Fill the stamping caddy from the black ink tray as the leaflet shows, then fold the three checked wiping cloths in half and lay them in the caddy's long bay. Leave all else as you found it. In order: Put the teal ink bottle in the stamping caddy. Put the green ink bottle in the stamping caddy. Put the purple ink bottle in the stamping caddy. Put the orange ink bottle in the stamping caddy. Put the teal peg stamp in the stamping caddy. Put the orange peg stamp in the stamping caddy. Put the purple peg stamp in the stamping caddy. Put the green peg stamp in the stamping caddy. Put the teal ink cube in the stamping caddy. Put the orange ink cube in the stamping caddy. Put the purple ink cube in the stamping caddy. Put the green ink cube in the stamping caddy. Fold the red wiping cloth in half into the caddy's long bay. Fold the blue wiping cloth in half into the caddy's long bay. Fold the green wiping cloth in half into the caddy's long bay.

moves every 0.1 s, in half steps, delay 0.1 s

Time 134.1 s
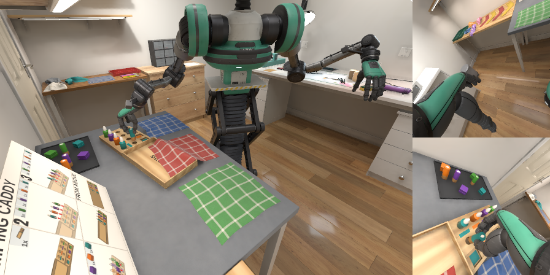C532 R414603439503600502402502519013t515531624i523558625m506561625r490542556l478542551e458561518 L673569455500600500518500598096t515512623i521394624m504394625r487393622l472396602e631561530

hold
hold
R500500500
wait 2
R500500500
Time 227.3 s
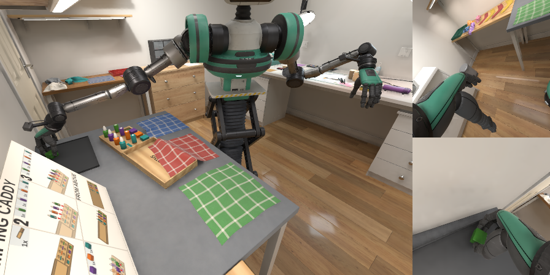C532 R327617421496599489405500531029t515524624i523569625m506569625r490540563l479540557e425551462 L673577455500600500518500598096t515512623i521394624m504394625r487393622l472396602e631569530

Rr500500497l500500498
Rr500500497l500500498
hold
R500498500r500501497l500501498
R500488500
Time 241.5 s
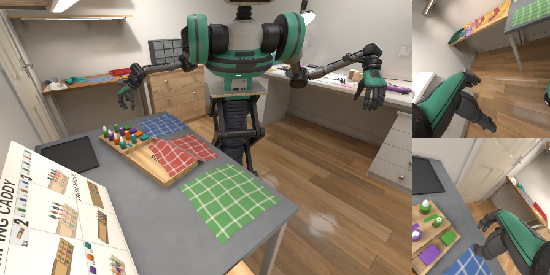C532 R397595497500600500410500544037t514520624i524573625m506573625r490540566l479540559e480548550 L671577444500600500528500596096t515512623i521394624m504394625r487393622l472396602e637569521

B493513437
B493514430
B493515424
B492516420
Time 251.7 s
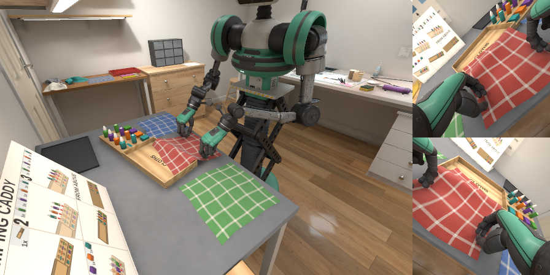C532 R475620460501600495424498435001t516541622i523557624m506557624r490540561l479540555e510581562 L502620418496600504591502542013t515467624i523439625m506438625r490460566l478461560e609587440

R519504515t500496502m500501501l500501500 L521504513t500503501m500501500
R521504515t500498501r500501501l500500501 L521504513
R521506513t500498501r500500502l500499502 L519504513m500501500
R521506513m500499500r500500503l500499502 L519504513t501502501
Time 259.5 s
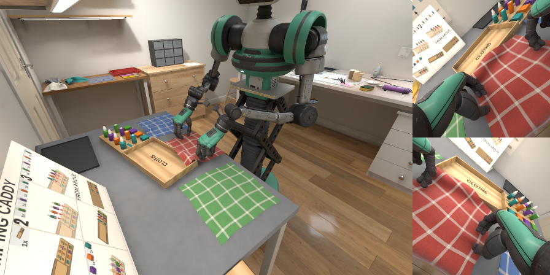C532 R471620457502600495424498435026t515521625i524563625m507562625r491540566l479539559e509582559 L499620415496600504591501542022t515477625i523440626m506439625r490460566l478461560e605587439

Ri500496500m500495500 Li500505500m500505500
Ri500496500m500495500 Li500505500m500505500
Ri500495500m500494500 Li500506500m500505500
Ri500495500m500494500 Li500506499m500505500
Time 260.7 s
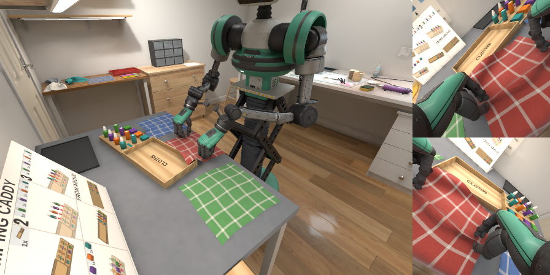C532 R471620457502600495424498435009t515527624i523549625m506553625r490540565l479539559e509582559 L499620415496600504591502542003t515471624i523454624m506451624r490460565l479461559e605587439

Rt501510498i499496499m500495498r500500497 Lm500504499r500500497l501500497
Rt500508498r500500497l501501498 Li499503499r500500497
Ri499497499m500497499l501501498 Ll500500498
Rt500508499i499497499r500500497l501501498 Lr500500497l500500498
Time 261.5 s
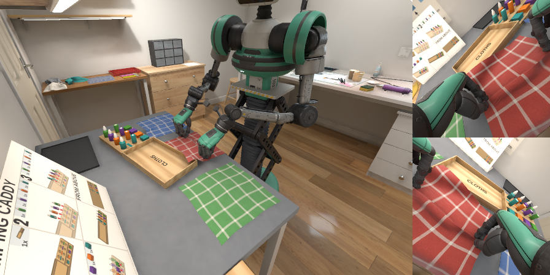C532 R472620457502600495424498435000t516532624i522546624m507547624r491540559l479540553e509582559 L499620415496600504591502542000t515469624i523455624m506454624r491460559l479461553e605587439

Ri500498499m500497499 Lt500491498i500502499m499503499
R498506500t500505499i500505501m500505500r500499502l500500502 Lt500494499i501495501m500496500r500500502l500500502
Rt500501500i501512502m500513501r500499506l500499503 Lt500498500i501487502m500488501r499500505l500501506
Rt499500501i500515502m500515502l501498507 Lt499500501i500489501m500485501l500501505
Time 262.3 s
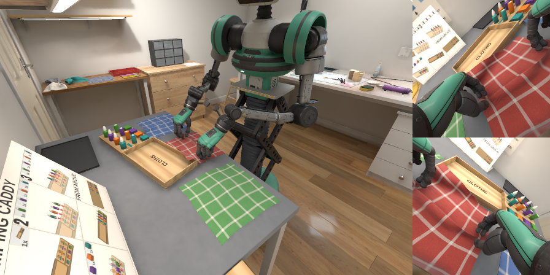C532 R471620457502600495424498435013t516532625i524561626m506559625r491540563l479540558e509582559 L499620415496600504591502542013t515467625i524440625m506438625r490460563l478461557e605587439

R500506500i500499500r499500502 Lm500502500r500500502l501500501
Ri500499500 Lm500503501r500500502l501500501
Rm500499501 L500502500m500503500
Rm500498501
Rm500498500 Lm500502500
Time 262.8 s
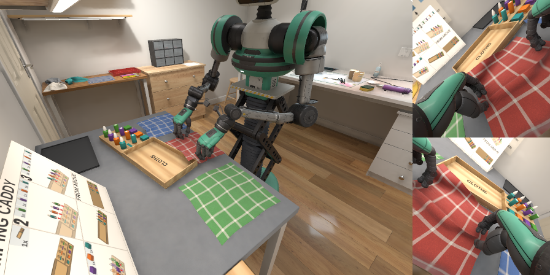C532 R471620457502600495424498435015t515532625i524561626m506564625r490540566l479539559e509582559 L499620415496600504591502542015t515468624i524438625m506437625r490460566l479461559e605587439

Rm500498500
R500506502
Rt499506500i500494500m500495500 Lt500496500i500505500m500505500
Rt500506500m500495500 Lt500495500
Rt500507500i500494500m500494500 Li500505500m500505500
Rt500502499i500494500m500494500 Lt500495500i500506500m500506500
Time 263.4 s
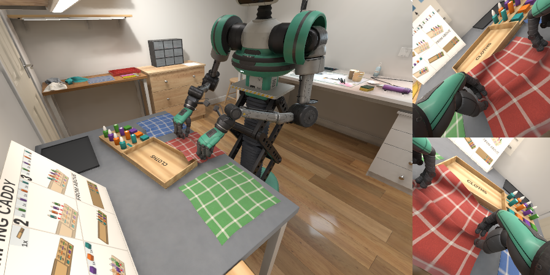C532 R472620457502600495424498435008t515534626i524556626m506557626r490540566l479539559e509582559 L499620415496600504591502542007t515465625i524443625m506443626r490460566l479461559e605587439

Ri500494500m500494500 Lt500495500i500505500
Ri500493499m500494500 Lt500495500i500506500m500506500
Ri500494498m500494499 Lt500494499i500506499m500506499
Rm500494500 Lt500493499i500506498m500506499
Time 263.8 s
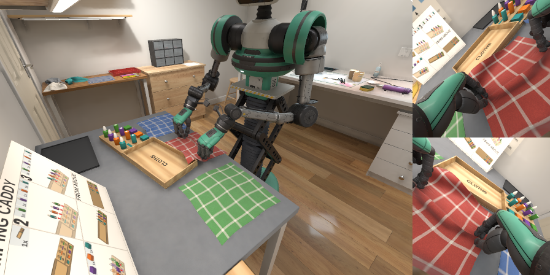C532 R471620457502600495424498435002t515534625i524550626m506552626r490540566l479539559e509582559 L499620415496600504591502542000t515462625i524448626m506447626r490460566l479461559e605587439

Rt501512496i498495498m500496497r500501499l500500499 Lt500492499m500501499
R502506502t502522492i496491497m499492495r500500497l500500497 Lt500489497i498504499m500505498
Rt503530487i495487494m498488492 Lt502479492i496509497m499510495r500500497l500500498
Rm498488493r500500497l501501497 Lt503470485i494514494m498515491
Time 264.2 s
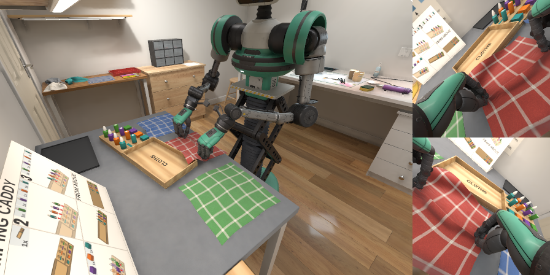C532 R471620457501600495424498435000t515537624i523547625m507550625r490540564l478539558e509582559 L499620415496600504591502542000t515461626i525450625m507447626r490460566l479461559e605587439

Rr500500497l501501498 Lt504468484i495514493m498515491r500500497l501500497
Rl501501498 Lt504468485r500500497
Rt503528488r500500497l500500498 Li496514493r500500497l501499497
Rl500500498 Lr500500497
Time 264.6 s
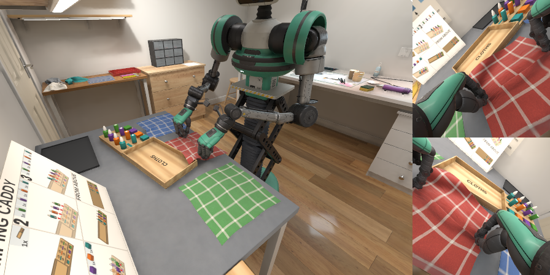C532 R471620457502600495424498435000t515537624i522545624m508549624r490540561l479540554e509582559 L499620415496600504591502542000t514459625i523452625m506449625r490460562l479461556e605587439

Ri497488494m497488493r500501497l500500498 Li496513494r500500497l500500498
Rl500501498 Li495510495r500499497l500500498
Rt504528488r500501498l500501498 Ll500500498
Rr500501498 Li498512494r500499498l500499498
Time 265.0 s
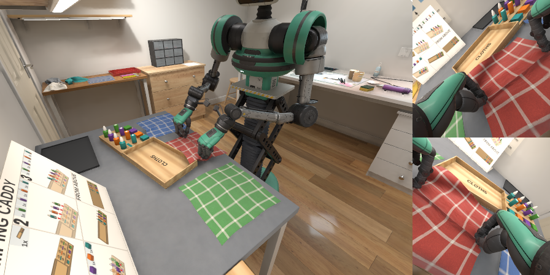C532 R472620457502600495424498435000t514538624i522546624m505549624r490541558l478541552e509582559 L499620416496600504591502542000t511458624i518454624m506449625r490459558l479460553e605587439

Rr500501499
Rr500501499 Lm499515492r500499499l500499499
Rr500502499 Li497509496l500499499
Lr499499499
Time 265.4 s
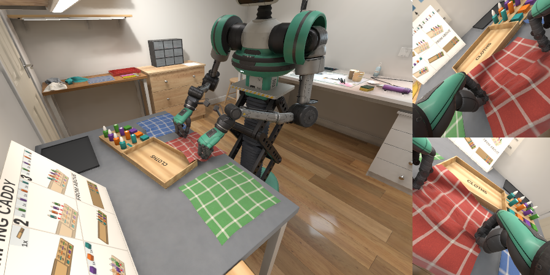C532 R472620457502600495424498435000t514539624i522546624m505548624r490542556l478541551e509582559 L499620415496600504591502542000t513457624i523456623m507448626r490458557l478459552e605587439

Lr499499499
hold
Lr500499499
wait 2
R498500500 L500498500
R498496500 L500494500
R498492500 L498490500
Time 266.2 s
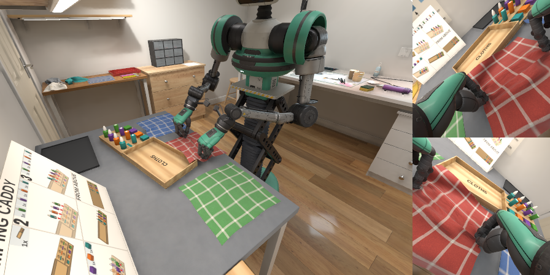C532 R472620457502600495424498435000t514539624i522547624m505548624r490543556l478541551e509582559 L499620415496600504591502542000t513457624i523457623m507448626r490457556l478458551e605587439

R498490500 L498488500
R500488500 L500488500
R500488500 L500488500
R500488500 L500488498
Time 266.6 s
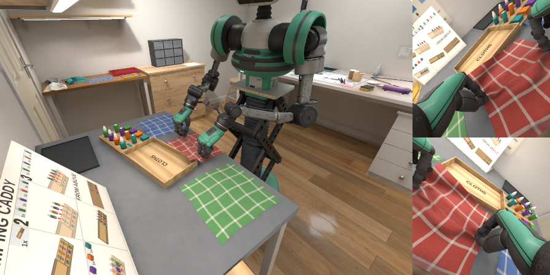C532 R471618457502600495424498435000t514539624i522547625m505548624r490543556l478541551e508582559 L499618415496600504591502542000t513457624i523457623m507448626r490457556l478458551e605587439

R500490500 L500488500
R500490500 L500488500
R500488500 L500488500
R500488500 L500490500
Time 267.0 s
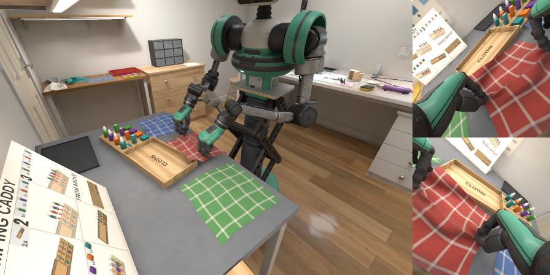C532 R471616457502600495424498435000t514539623i522547625m505548624r490543556l478541551e508581558 L499616415496600504591502542000t513457624i523457623m507448626r490457556l478458551e604586438

R500492500 L500492500
R500496500 L500494500
hold
hold
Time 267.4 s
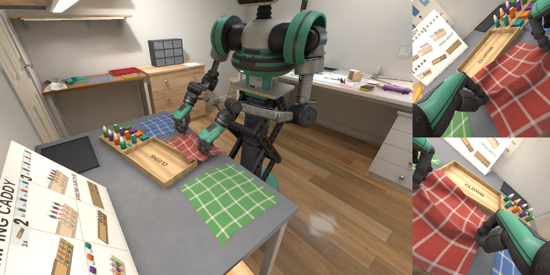C532 R471614457502600495424498435000t514539623i522547625m505548624r490543556l478541551e507581558 L499614415496600504591502542000t513457624i523457623m507448626r490457556l478458551e604586438

hold
R500490500 L498490500
R500480500 L498480498
R498472498 L498472498
R498472498 L498472498
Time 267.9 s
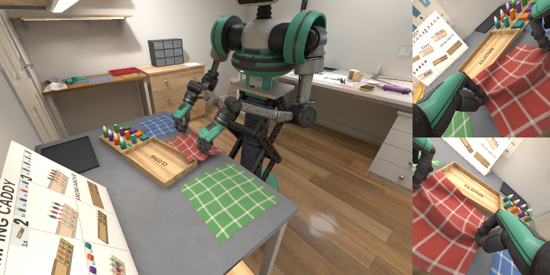C532 R471611457502600495424498435000t514539623i522547625m505548624r490543556l478541551e507581557 L499611415496600504591502542000t513457624i523457623m507448626r490457556l478458551e603586437

R498470498 L498470498
R498470500e486496497 L498470498e493496484
R498470498 L498472500e495494476
R498472498 L498472500e495494474
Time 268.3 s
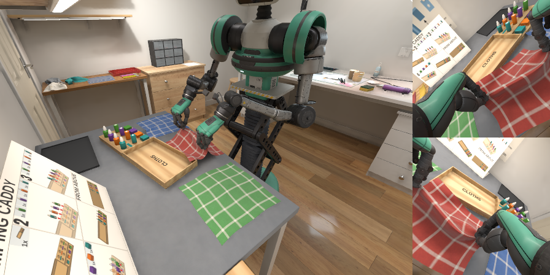C532 R471606457502600495424498435000t514539623i522547625m505548624r490543556l478541551e505581557 L498606415496600504591502542000t513457624i523457623m507448626r490457556l478458551e601586436

R498472498 L498472498e493494480
R498472498 L498470498
R498470498 L498470500
R498470498 L498472500
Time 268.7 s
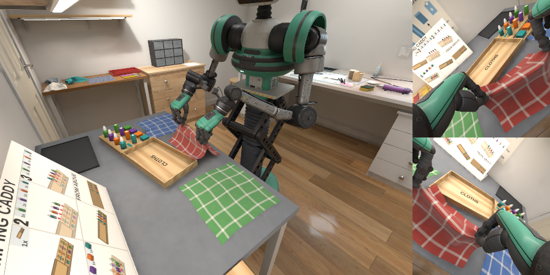C532 R470599457502600495424498435000t514539623i522547625m505548624r490543556l478541551e502581554 L498599415496600504591502542000t513457624i523457623m507448626r490457556l478458551e599585431

R498470500 L498470498
R498470498 L498470498
R498472498 L498472498
R498472498 L498472498
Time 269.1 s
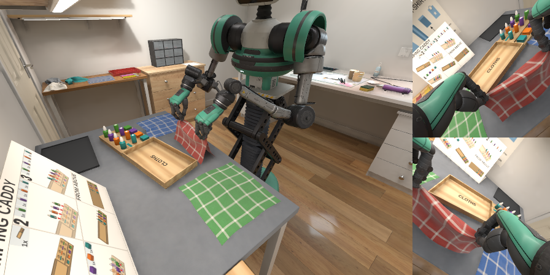C532 R470593456502600495424498435000t514539623i522547625m505548624r490543556l478541551e501581551 L497593414496600504591502542000t513457624i523457623m507448626r490457556l478458551e596584430

R498470498 L498470498
R498470498 L498470498
R498474498 L498472498
R498478498 L498478500
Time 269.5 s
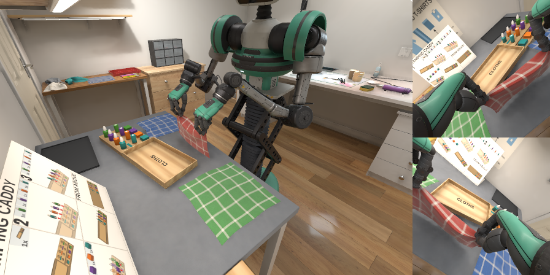C532 R470588456502600495424498435000t514539623i522547625m505548624r490543556l478541551e499581549 L497588414496600504591502542000t513457624i523457623m507448626r490457556l478458551e594583429

R500486500 L498486500
hold
hold
hold
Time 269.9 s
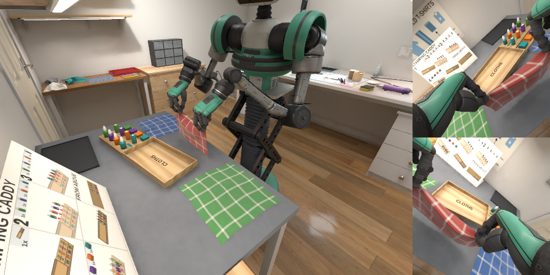C532 R469585456502600495424498435000t514539623i522547625m505548624r490543556l478541551e498580547 L497585414496600504591502542000t513457624i523457623m507448626r490457556l478458551e592583428

hold
hold
hold
hold
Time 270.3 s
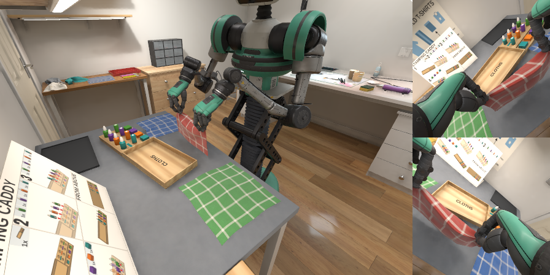C532 R469585456502600495424498435000t514539623i522547625m505548624r490543556l478541551e498580547 L497585414496600504591502542000t513457624i523457623m507448626r490457556l478458551e592583428

hold
hold
hold
hold
R492494494 L496494496
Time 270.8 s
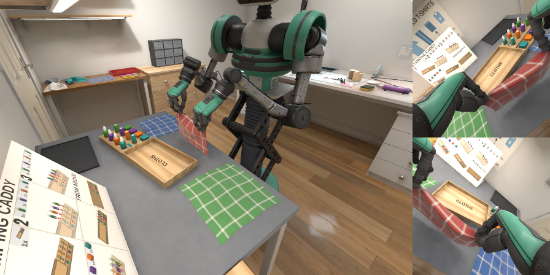C532 R469585456502600495424498435000t514539623i522547625m505548624r490543556l478541551e498580547 L497585414496600504591502542000t513457624i523457623m507448626r490457556l478458551e592583428

R483488489500498500500 L489490491500498500500e491492478
R477482481500496498500 L483484485500496500500e486484465
R473482477500494498500 L479482481500496500500e480484469
R471482476498496500500 L477482479500496502500
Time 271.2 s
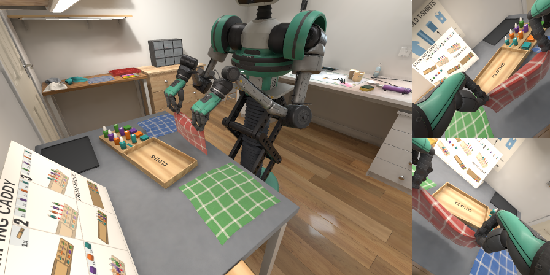C532 R466583453502600496426499433000t514540623i522547625m505548624r490543556l478541551e496580544 L494583412496600504590502543000t513457624i523457623m507448626r490457556l478458551e590581424

R466486474498496500500 L475486477500496500500
R460490468500494500500 L468488474500494500500
R456494462500492500500 L462492470500492500500e471480478
R452498461500492500500 L460496466500492502500e476474467
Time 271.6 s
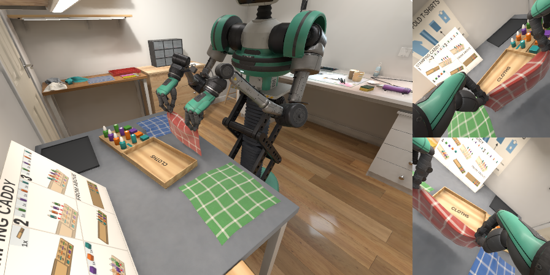C532 R457580446503600496429499430000t514540623i522547625m505548624r490543556l478541551e490577536 L487580406496600504588501547000t513457624i523457623m507448626r490457556l478458551e582577420

R450500459498494502500 L460498464500492502500e474474469
R452500459498494502500 L460498464500492500500e472474473
R452498461498492500500 L458498466498492500500e472470472
R452496461500492500500 L458496464498492502500e471472478
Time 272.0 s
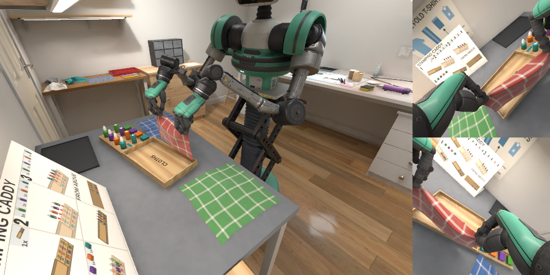C532 R448580439503600495432499427000t514540623i522547625m505548624r490543556l478541551e486575531 L480580399496600504586501552000t513457624i523457623m507448626r490457556l478458551e578573415

R450498459500494500500 L458498464500492502500e469476488
R452500459498494502500 L458498466500492502500e469472486
R452498459498492502500 L458498466498492502500e473464477
R452498461498492500500 L460498464498492500500e474460473
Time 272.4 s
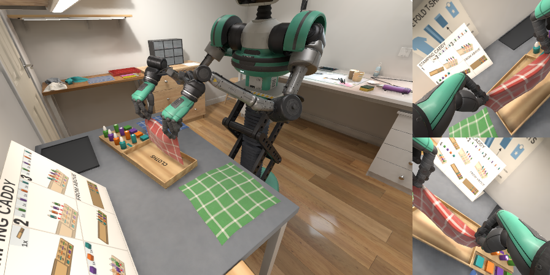C532 R436580429503600496437499423000t514540623i522547625m505548624r490543556l478541551e480568521 L469580392496600503582502557000t513457624i523456623m507448626r490457556l478458551e570565410

R452498461498492500500 L462498464500492500500e473458475
R454502461500494502500 L464500468500494502500e477462479
R458502464500494502500 L470502472500494502500e483466483
R466502470 L477504475500494502500e483476489
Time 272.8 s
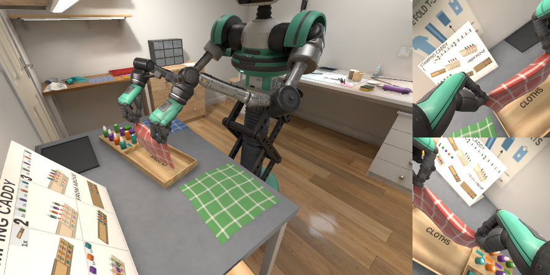C532 R426580421504600496440499420000t514540623i522547625m505548624r490543556l478541551e477562512 L462580385496600503579501561000t513457624i523456623m507448626r490457556l478458551e565557406

R472504473498496500500 L481504479
R477508475498496502500 L483510483498496500500
R479510477498496502500 L485514485498496500500
R483516483 L489516489
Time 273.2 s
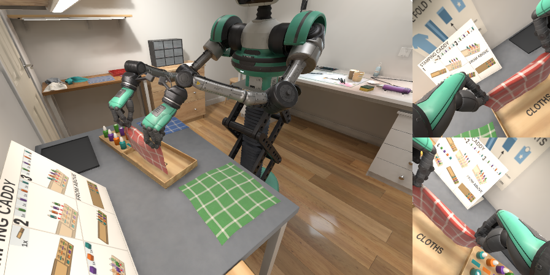C532 R422581416503600496443499418000t514540623i522547625m505548624r490543556l478541551e476558508 L458582381496600503578501563000t513457624i523456623m507448626r490457556l478458551e562554405

R487518487500498500500 L491516490
R493520490 L496516494500498500500
R496518492 L498518498
R496520498 L500518500
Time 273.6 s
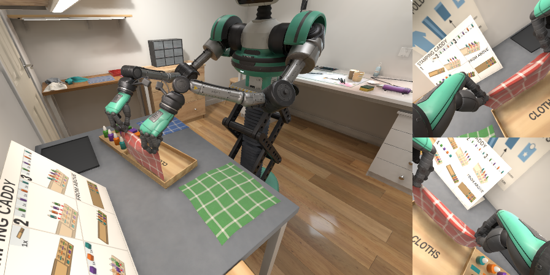C532 R419586413504600496444499417000t514540623i522547625m505548624r490543556l478541551e476556505 L457586379496600503577501564000t513457624i523456623m507448626r490457556l478458551e561554407

R498516500 L500514500
R500512500 L500508500
hold
hold
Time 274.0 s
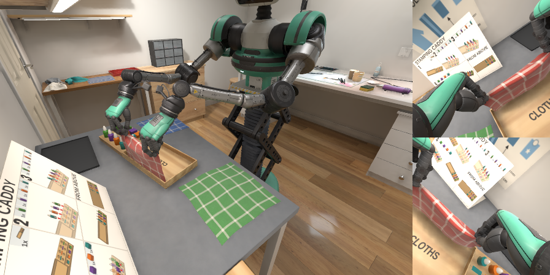C532 R419588413503600496444499417000t514540623i522547625m505548624r490543556l478541551e476556504 L456588379496600503577501564000t513457624i523456623m507448626r490457556l478458551e561555407

hold
hold
R500498502
L500498500
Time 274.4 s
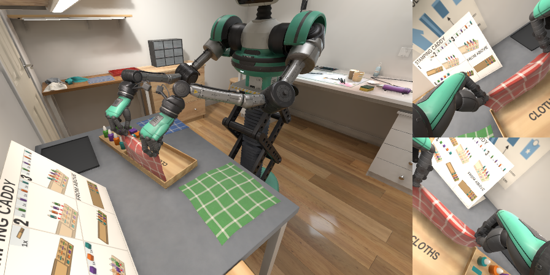C532 R419588413503600496444498417000t514540623i522547625m505548624r490543556l478541551e476557505 L456588379496600503577501564000t513457624i523456623m507448626r490457556l478458551e561555407

R500498502
hold
hold
hold
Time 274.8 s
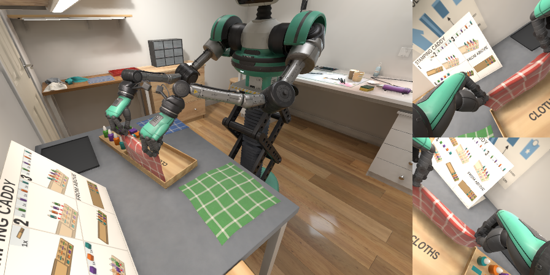C532 R419588413503600496443498418000t514540623i522547625m505548624r490543556l478541551e476557505 L456588379496600503577501564000t513457624i523456623m507448626r490457556l478458551e561555407

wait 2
R502506504498498502500 L502506504498500502500
R504514508496498502500 L506514508
R509520512496500502500 L509520512496500504500
R511520511496500502500 L509520512
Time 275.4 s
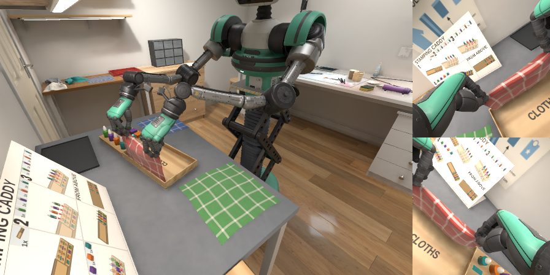C532 R419590415502600494444496417000t514540623i522547625m505548624r490543556l478541551e477559507 L457590380494600502577504564000t513457624i523456623m507448626r490457556l478458551e563557407

R511520511496500502500 L511520511496500504500
R511520511496500502500 L511520511
R511520513 L511520513498500502500
R511518513498500502500 L513518513498500502500
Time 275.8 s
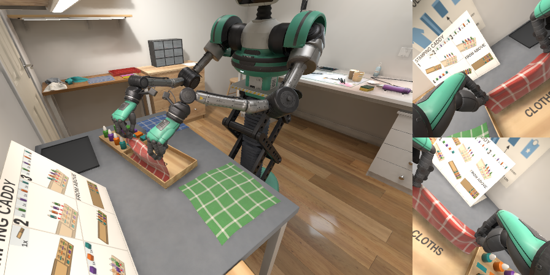C532 R421594417500600492444493417000t514540623i522547625m505548624r490543556l478541551e478563510 L459594382492600500577506564000t513457624i523456623m507448626r490457556l478458551e566560408

R511516513496500502500 L513518513498500502500
R513516515 L513516513498500502500
R513516515498500500500 L513516515498500502500
R513516515498500502500 L513514515498500502500
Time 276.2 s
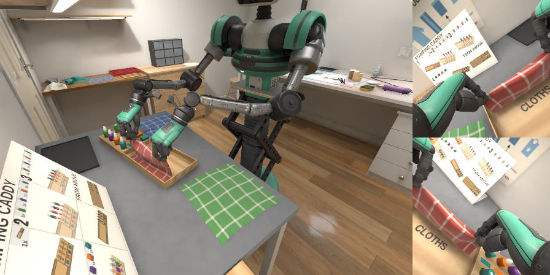C532 R424598420499599490444491417000t514540623i522547624m505548624r490543556l478541551e481568516 L462598386490599498577509564000t513457624i523456623m507448626r490457556l478458551e570564409

R513516515498500502500 L515516513498500502500
R513516515498500502500 L513516513498500502500
R513516513498500500500 L513516515498500502500
R515516515498500500500 L513514515498500502500
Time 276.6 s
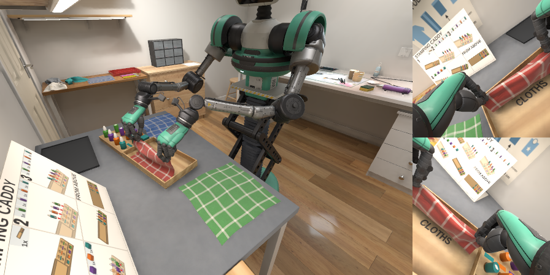C532 R426601422498599488444489418000t514540623i522547624m505548624r490543556l478541551e483570519 L464601388489599497576511564000t513457624i523456623m507448626r490457556l478458551e573566410

R513514515498500502500 L515516515498500502500
R513514515498500502500 L515516515498500502500
R515514515498500500500 L515514515
R515514515498500500500 L513514515498500502500
